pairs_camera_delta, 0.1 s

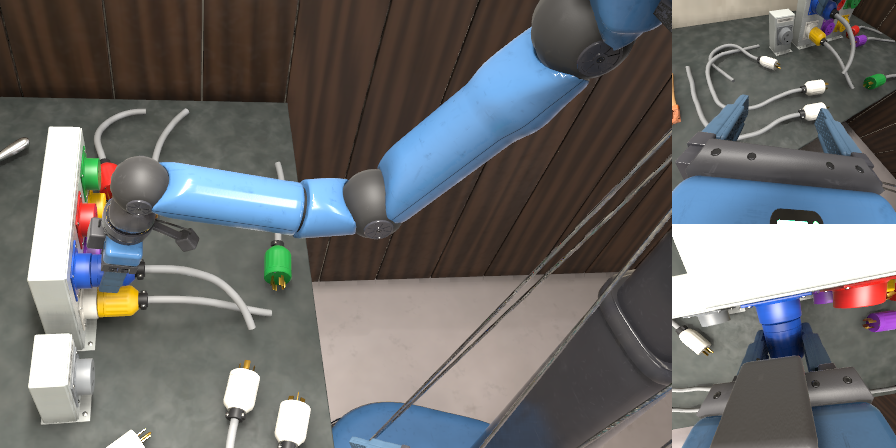R -344 69 1084, -41 53 74, -13 -84 53, 49. L 10 332 920, -85 -7 52, 44 -62 65, 94. Base. Camera 1909, 16 -60 -78

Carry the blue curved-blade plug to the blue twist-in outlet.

R: position x=+0 y=+0 z=+0 rotation rx=-6.3 ry=+0.0 rz=-1.3 grip=-10 | L: position x=+0 y=+0 z=+0 | base forward=+0 left=+0 turn_left=+0.0
